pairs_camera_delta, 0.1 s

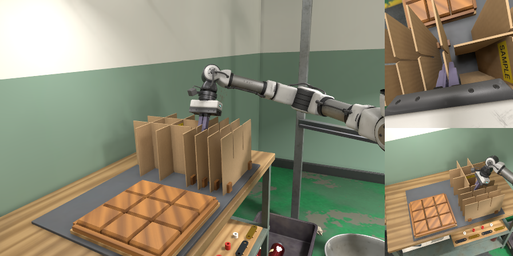R 34 21 1033, -16 98 -12, -87 -8 49, 3. Base. Camera 458, -4 -96 -26

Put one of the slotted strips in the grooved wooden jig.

position x=-1 y=+0 z=+1 rotation rx=+0.2 ry=-0.1 rz=+0.3 grip=-3 | base forward=+0 left=+0 turn_left=+0.0
